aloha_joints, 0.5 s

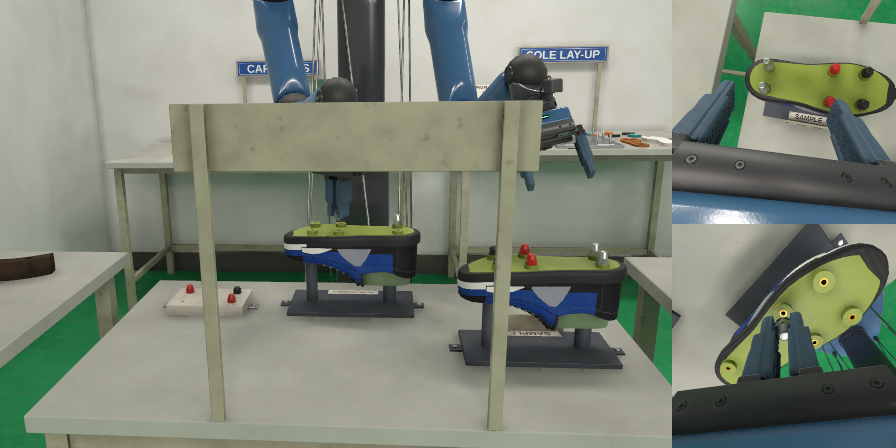R joints -25 28 79 0 -107 -123, 549 4 995, 0 -1 -100, -53 -85 1, 14. L joints 19 19 100 0 -79 160, 639 408 1085, 61 21 -77, 6 -97 -21, 94. Torso joints 800. Base. Camera 1803 151 1304, -96 -12 -26, -12 99 -2
[0.332, 0.331, 1.751, 0.001, -1.383, 2.801, 1.00, -0.441, 0.490, 1.377, -0.007, -1.869, -2.149, 0.15, 0.800, 0.000, 0.000, 0.000]

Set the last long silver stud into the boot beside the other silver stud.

[0.331, 0.331, 1.752, 0.001, -1.384, 2.802, 1.00, -0.624, 0.637, 1.127, -0.005, -1.763, -2.818, 0.09, 0.800, 0.000, 0.000, 0.000]
